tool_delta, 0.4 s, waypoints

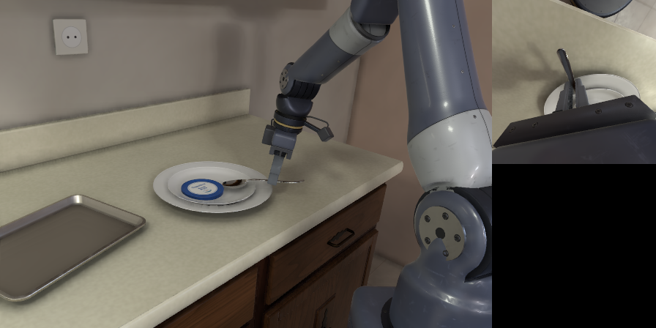R 88 383 865, -15 99 2, -15 0 -99, 9. Camera 1345, 3 38 93, 100 -7 0

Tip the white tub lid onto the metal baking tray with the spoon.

R496503490500500500497
